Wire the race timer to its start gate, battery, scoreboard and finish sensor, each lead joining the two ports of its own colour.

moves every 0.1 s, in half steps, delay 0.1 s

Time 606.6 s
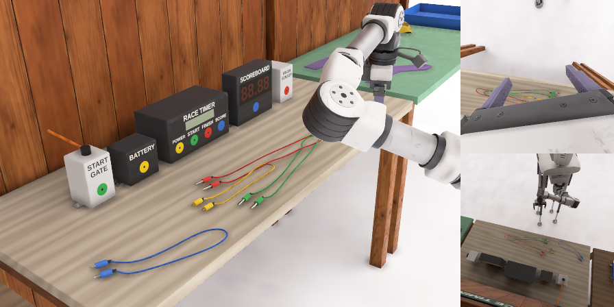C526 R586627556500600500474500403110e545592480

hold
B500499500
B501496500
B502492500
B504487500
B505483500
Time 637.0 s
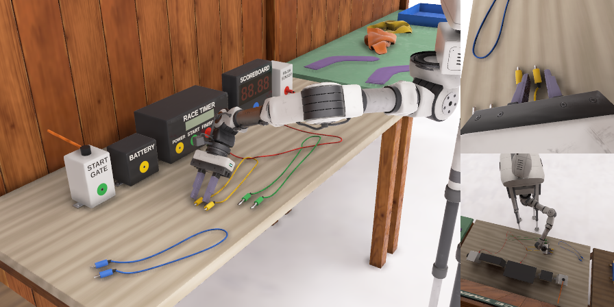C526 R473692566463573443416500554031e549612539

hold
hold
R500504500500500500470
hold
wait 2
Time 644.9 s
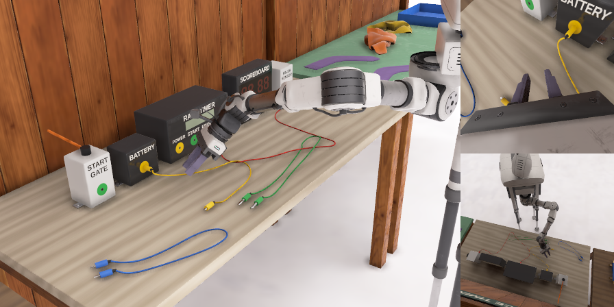C526 R466677582435573480470500595030e558600530

R580508457500428498500e487526505
R571508464500438498500
R553506472500452498500
R538504483500466498500
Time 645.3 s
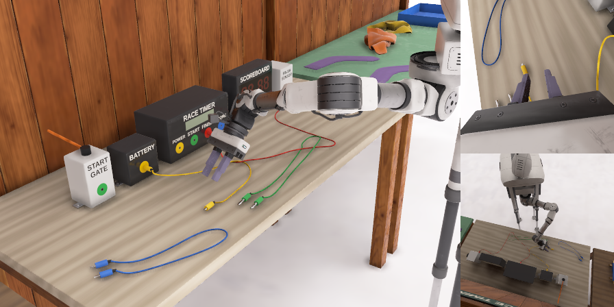C526 R483678572454573449425499566030e556604531

R520502492500482498500
R509502498498492498500
hold
hold
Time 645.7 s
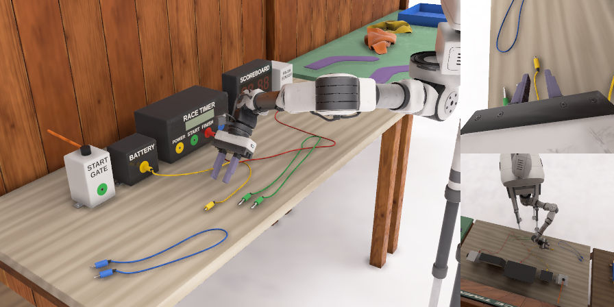C526 R487679570460573444418500558030e556604532

hold
R490514488
R483528476
R475542462
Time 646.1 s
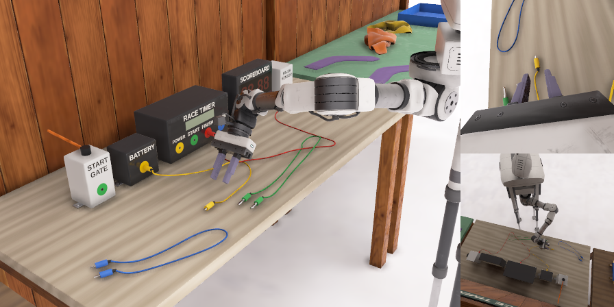C526 R487679570461573444418500557030e555605532

R472546457
R475544462
R483538474
R490528488
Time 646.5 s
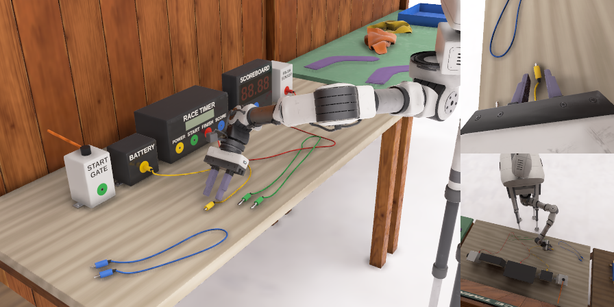C526 R481688562461573444418500557030e555610530

R495522493
R498512500
hold
hold
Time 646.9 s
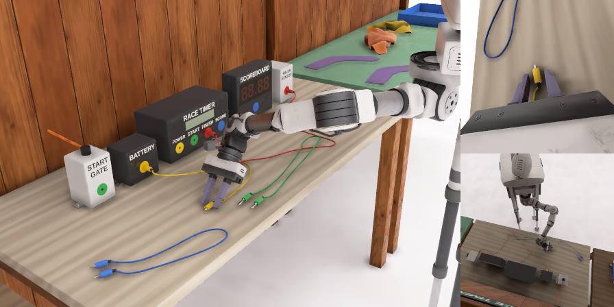C526 R480692560461573444418500557031e555613530

R500504500502500500470
hold
hold
hold
hold
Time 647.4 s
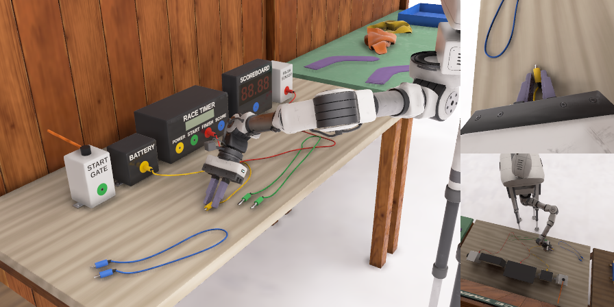C526 R480692560461573444418500557013e555613529

hold
hold
hold
R497486504500510500500
R496466507500520500500
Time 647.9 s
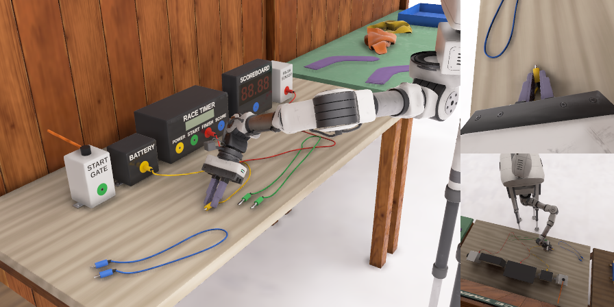C526 R480692560460573445419500559012e556612529

R492446527500536500500
R489444553500554500500
R482460588500568500500
R478480616500578500500e506478501
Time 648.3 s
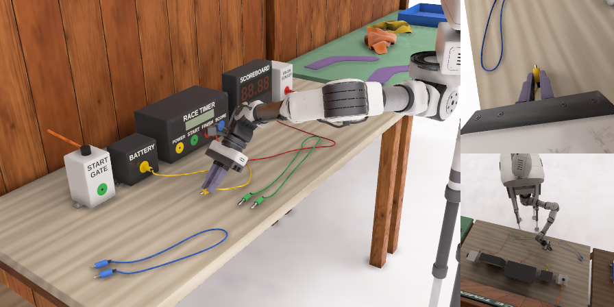C526 R478682570444573461444500583012e560604526

R475492632500582500500e496490509
R476494636500582500500e492498511
R476496636502582500500e487506516
R476496634502582500500e484504519
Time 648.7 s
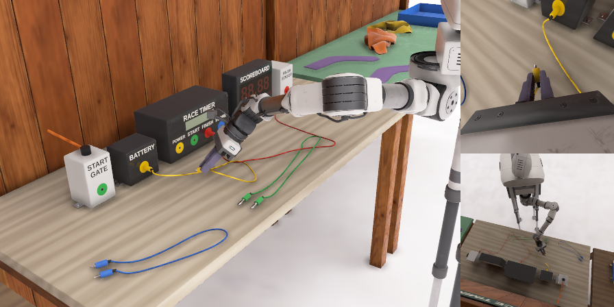C526 R474681594432573493490501600012e559603528

R476500624502576500500e480502527
R477502612502570500500
R473506588500558500500
R472510566500546500500
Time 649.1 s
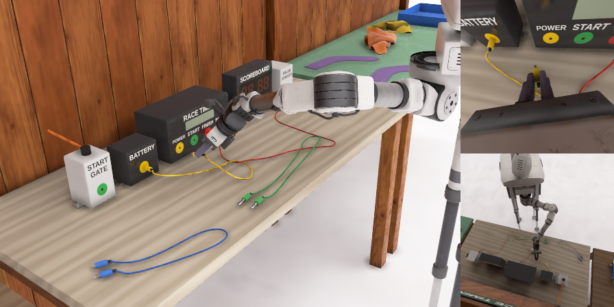C526 R468681620439573531545500589012e554603535

R470514545502534500500
R474514529502524500500
R483508515500514502500
hold
